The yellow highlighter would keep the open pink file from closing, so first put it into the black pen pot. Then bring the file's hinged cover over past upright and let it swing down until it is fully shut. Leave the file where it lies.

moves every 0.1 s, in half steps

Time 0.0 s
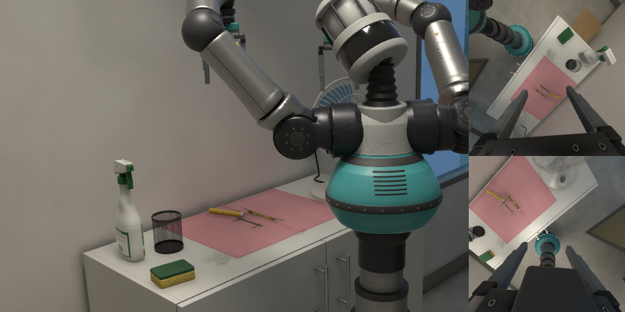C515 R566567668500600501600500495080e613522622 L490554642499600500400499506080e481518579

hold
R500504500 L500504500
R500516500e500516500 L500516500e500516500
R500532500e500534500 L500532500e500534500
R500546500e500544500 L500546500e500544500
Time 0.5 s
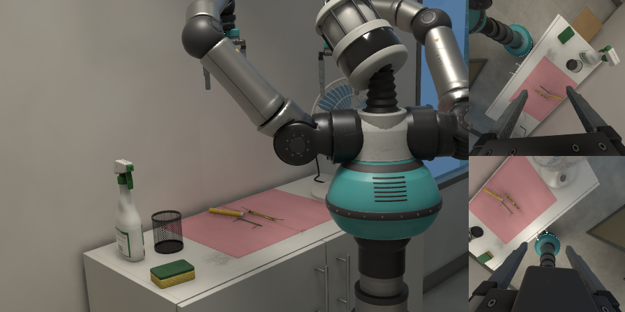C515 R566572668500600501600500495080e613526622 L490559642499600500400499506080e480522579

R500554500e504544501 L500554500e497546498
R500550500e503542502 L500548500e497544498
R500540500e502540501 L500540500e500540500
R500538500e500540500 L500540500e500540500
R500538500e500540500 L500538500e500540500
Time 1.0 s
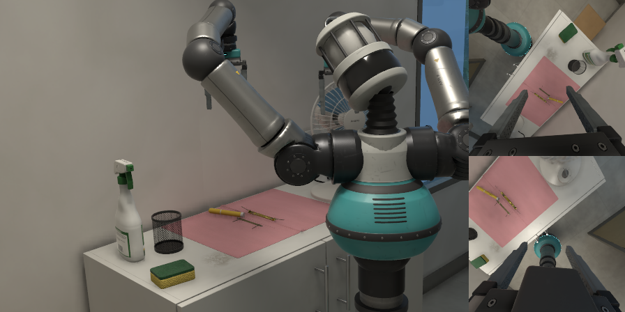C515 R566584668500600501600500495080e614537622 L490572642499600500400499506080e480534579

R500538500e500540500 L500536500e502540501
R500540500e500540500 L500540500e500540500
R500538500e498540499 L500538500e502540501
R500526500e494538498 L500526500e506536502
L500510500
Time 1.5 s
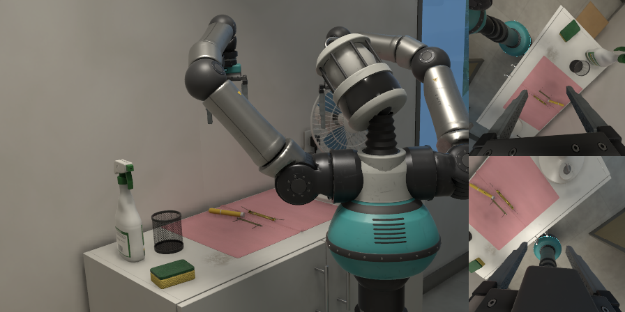C515 R566593668500600501600500494080e613548622 L490581642500600500400500506080e480544579

hold
R500500500
hold
hold
L504532525505486503460e486514512
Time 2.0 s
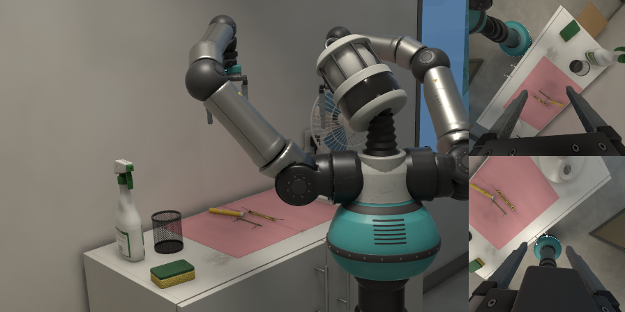C515 R566593668500600501600500495080e613549622 L490581642499600501400499504080e481545579

L508564552511472505460e482518522
L507578563513468506460e485518528
L508576562513466506460e488516531
L509574560514466508466e489520536
L508574562514466508500e494518540
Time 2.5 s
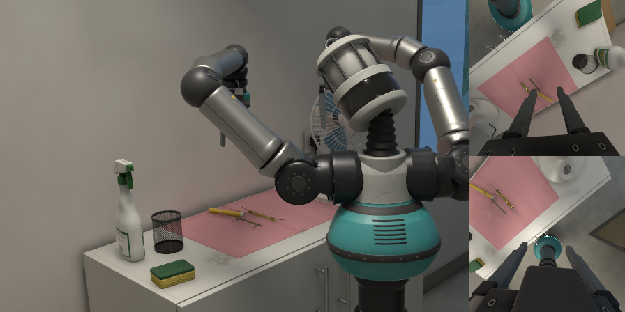C515 R566593668500600501600500494080e613549622 L492601659490599511404493474037e477549587

L508576562513468506500
L507576559513468506500e507508546
L507574559514466508500e506516551
L507574559515466506500e504524557
L507574559515466506500e508528562
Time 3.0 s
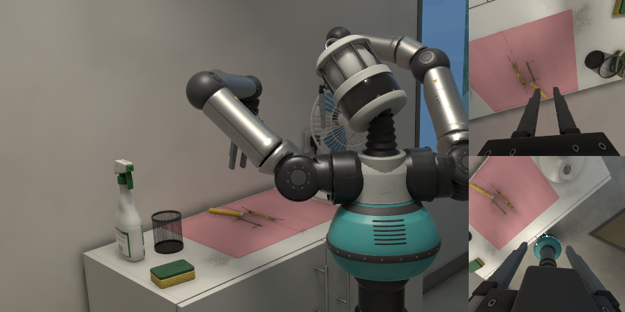C515 R566593668500600501600500495080e613549622 L493621675480596518417493445026e479553601

L506572558514468508500e508536565
L505574559513466506500e515538569
L505574559513466506500e518544569
L506572558514468508500e520550568
L506574558514468508500e532546566
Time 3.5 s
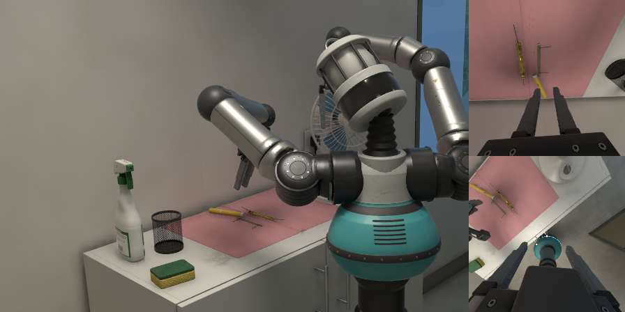C515 R566593668500600501600500495080e613549622 L495641691467592521438495422026e483564620

L506574558515466506500
L506566553513470506500e547540558
L503542534509480504500e528532537
hold
hold
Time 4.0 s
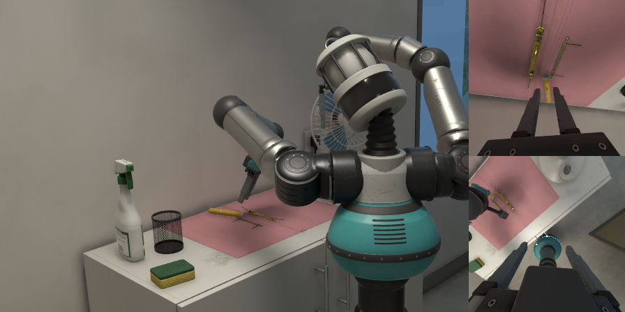C515 R566593668500600501600500495080e613549622 L496653700460589521453500412026e492573632

hold
L491524506
L485546511
L481556513
L482552515
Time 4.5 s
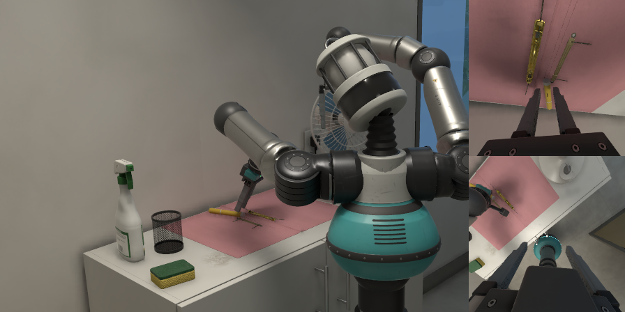C515 R566593668500600501600500495080e613549622 L493662702460589521453500412026e492577634

L486538510500500500500
L491522506
L496508502
hold
hold
L498504499499500502493
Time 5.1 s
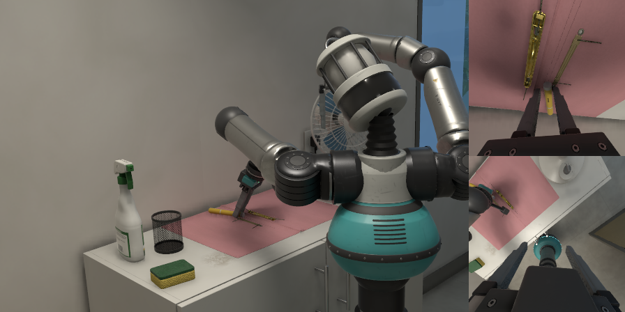C515 R566593668500600501600500495080e613549622 L492666704460589522453501412026e492581636

hold
L498506499497498500493
L498502499500498500493
L500500500500500500494
hold
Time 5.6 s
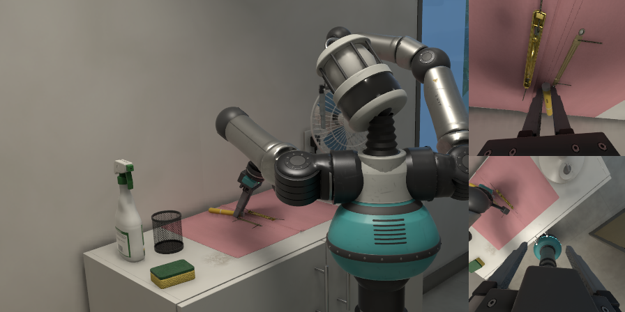C515 R566593668500600501600500495080e613549622 L492666704460589521454500411015e493581636

L500502500500500500494
hold
hold
L495472494494506498500
L489446485488512499500
L485436480486516500500
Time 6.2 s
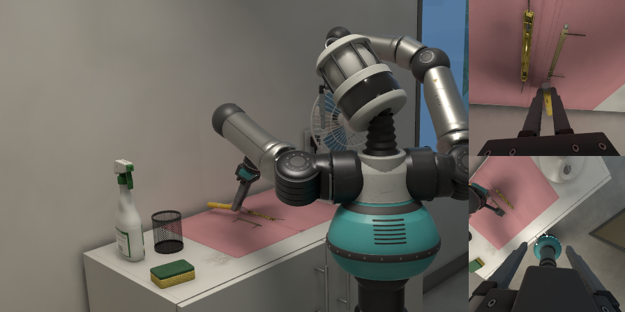C515 R566593668500600501600500495080e613549622 L490659701461590519449495414015e491578634

L481442475481520499500
L478450472477522498500
L473456469474524499500
L473460466474526499500
L472460463474528499500
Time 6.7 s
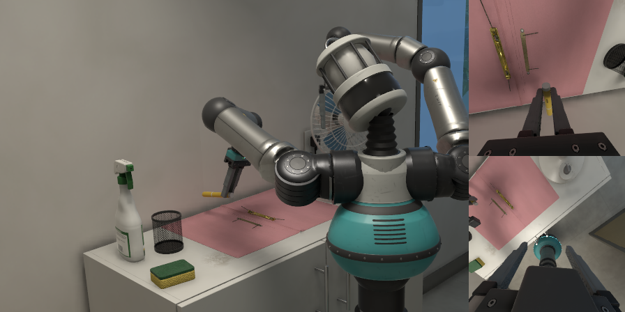C515 R566593668500600501600500495080e613549622 L483646693465594507431479431015e485573627

L471460465474528499500
L471460465474528499500
L471460465473528500500
L471460465473528500500
L471460465472528498500
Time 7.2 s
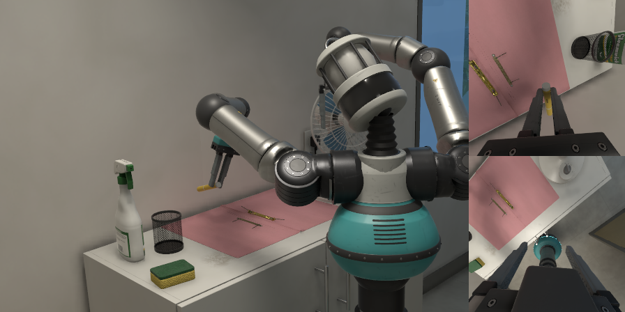C515 R566593668500600501600500495080e613549622 L476635683466594492416466458015e482570623

L471460465472526498500
L469460464473528500500
L471460465473528500500
L471460465474528499500
L470458466474528499500
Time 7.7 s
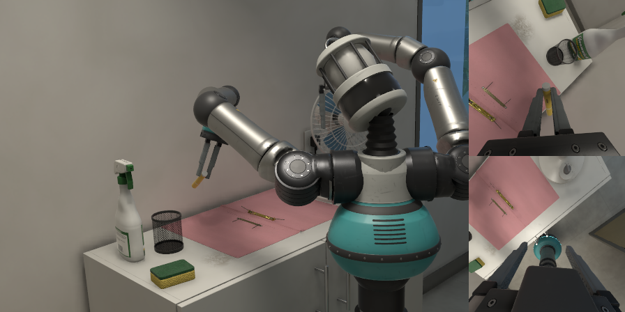C515 R566593668500600501600500495080e613549622 L468624674464591478408461490015e481568620

L470460466474528499500
L470462466473528500500
L468468465473526500500
L470472466474526499500
L470478466474528499500
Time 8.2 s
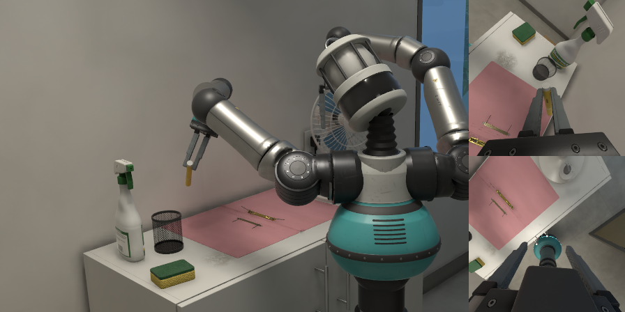C515 R566593668500600501600500495080e613549622 L459615665458584467410464523015e480565618

L470484466474528499500e499488487
L468488465474528499500
L470490466474528499500e496488485
L469496468471528499500e496490485
L469498468472528498500e496490485
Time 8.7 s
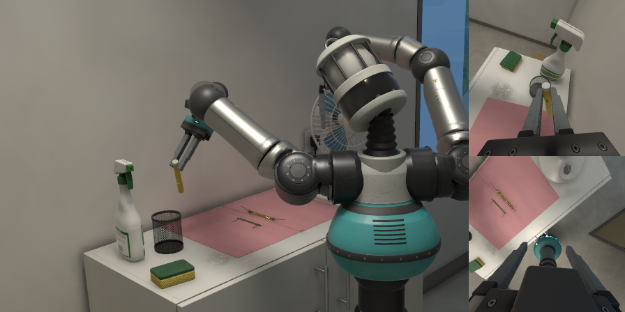C515 R566593668500600501600500495080e613549622 L451613655449575458419475554015e479563614

L469500468474528499500e495486482
L469500468474528499500e495488479
L470500469474526499500e491494479
L469500468474526499500e487496476
L469500468474528499500e494488477
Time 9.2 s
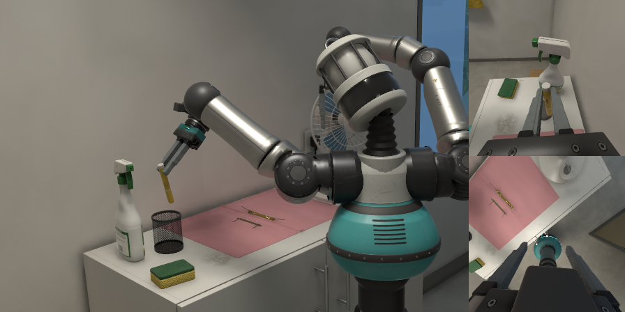C515 R566593668500600501600500495080e613549622 L442613647439565455436492576015e476560608

L471500472476526500500e498486479
L483498483486516500500e499492487
hold
hold
L500500500500500500500
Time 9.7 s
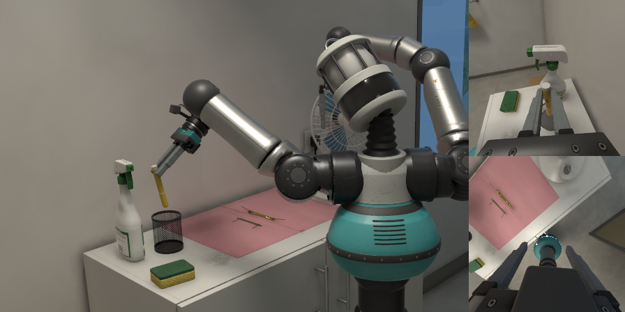C515 R566593668500600501600500495080e613549622 L439613643435562456444500583015e476558605

L500506500
L503532502
L507562505
L507578505
L507578505
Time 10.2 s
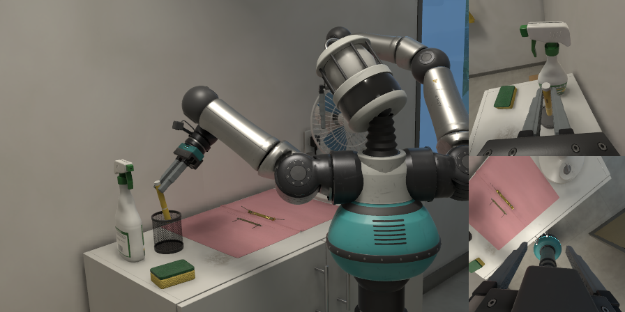C515 R566593668500600501600500495080e613549622 L440626644435561456444500583015e475562608

L508578503
L508574503
L507556505
L505532503500500500521
L502512501
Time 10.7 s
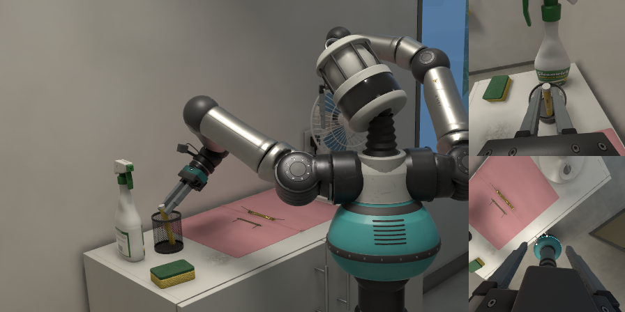C515 R566593668500600501600500495080e613549622 L442640645434561456444500583025e475569614

hold
L500500500
hold
hold
hold
R494534513506490502460 L515468510
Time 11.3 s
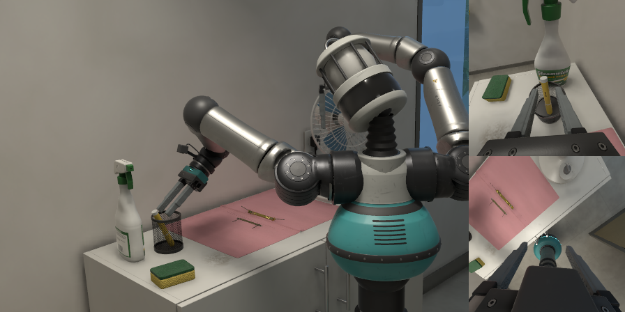C515 R566593668500600501600500495080e613549622 L442641645435561456444500583036e475569614

R487568525512478504460 L531440519501500498464
R486584530514474505460 L541436519499504494500
R485580531514474505460e520518517 L541454504497508490500
R484580530514474505460e515520518 L544478489497514483500
R484582530514474505460e515526520 L548498477496518475500
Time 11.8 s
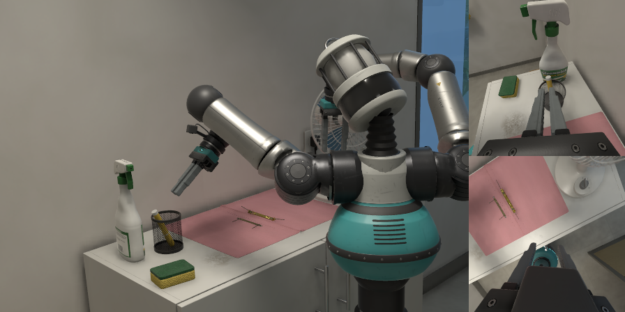C515 R562613675495599512598503517040e618554626 L452628647437566459449505586004e477562611

R485580528515474506460e514530522 L551512470495520472500
R484580530515474506500e511530522 L552520468495520472500
R485578528513476506500e508534523 L552530468495520472500
R484580530514474505500e506538523 L552542468494520471500
R484580530514474505500e503540524 L551556465494520471500
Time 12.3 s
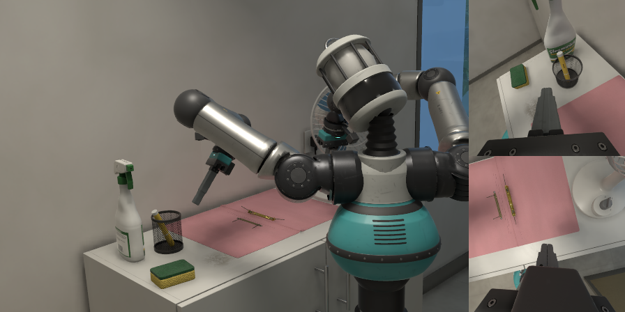C515 R558635683486596522591504541000e621563633 L466635639448579467470520593000e470564601

R482578529514474505500e499540522 L551566465494520471500
R485580528514476505500 L551576465494520471500
R485580528515474506500 L550584467495520472500
R484578530515474506500 L543586467497518473500
R484572526514476505500 L535582468496516478500
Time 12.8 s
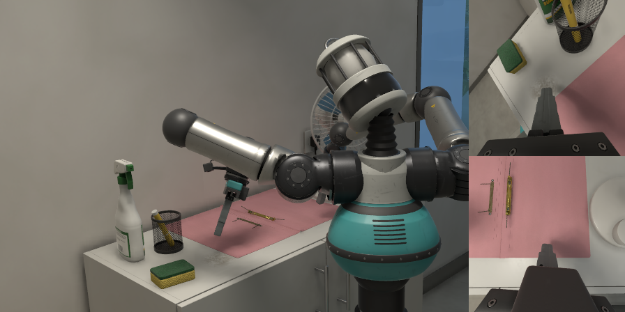C515 R553657691475592530578501562000e620576639 L479656630464589471495529596000e463575598

R490546515508486503500 L519552479498510486500
R497516508 L506518495
hold
hold
hold
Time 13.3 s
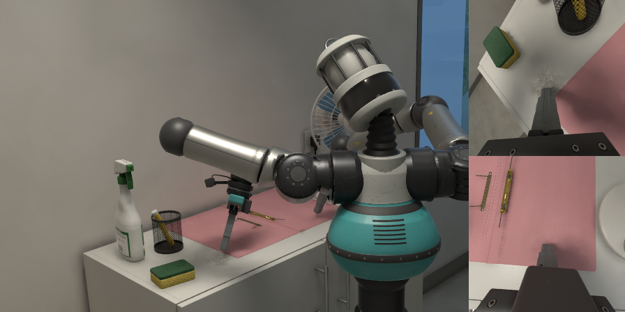C515 R552663693472591531574500567000e620581640 L481662627468591472501530595000e462579597

hold
R497510498 L498512499
R494520498 L497524500
R496524499e497518505 L497524500
R500518500e504520505 L500514503
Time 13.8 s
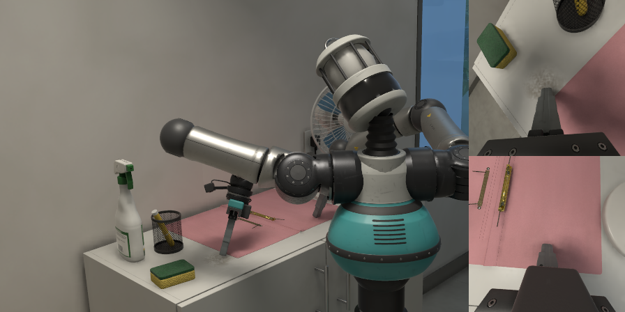C515 R551666693471591531574500567000e619583641 L481666627468590472500530595000e462579599

Re505514503 L502506501
R503508500
hold
hold
L505506503
L508506506
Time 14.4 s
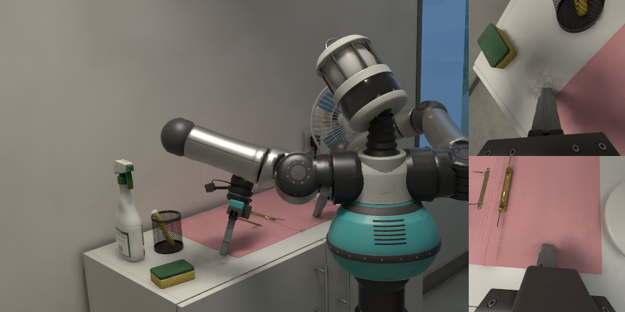C515 R551666693471590532574500567000e620584641 L481666627468590471500530595000e462579600

L512506511
L514506512
L512506511
hold
hold
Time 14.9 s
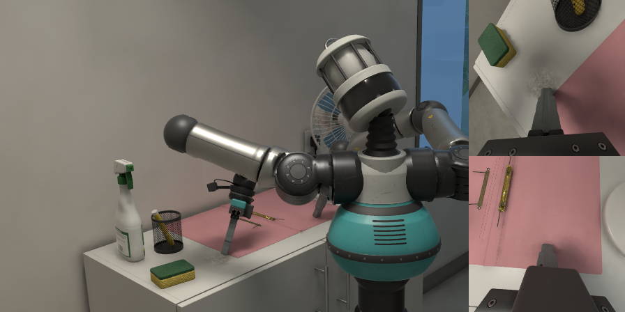C515 R551666693471590532574500567000e620584641 L482666628467590471500531595000e464578602

hold
L509506509
L510506510
hold
hold
L507506505
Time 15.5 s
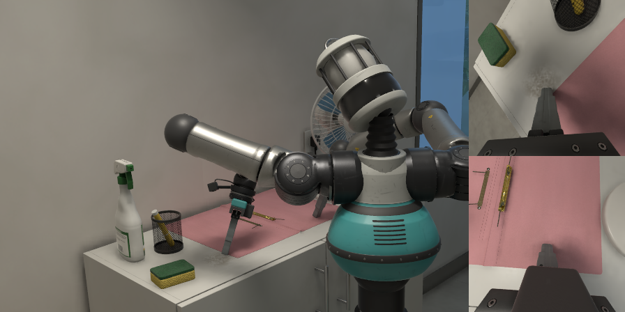C515 R551666693471590532574500567000e620584641 L482666628467590470500531595000e464578603

L503504502
L503492502
L503478502
L503462502
L504450505
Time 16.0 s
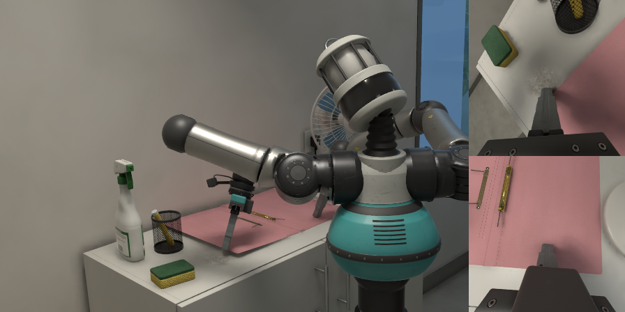C515 R551666693471590532574500567000e620584641 L482662629468590472500530595000e463577600

L507442507
L510434510
L514432512
L516434516
L519436518
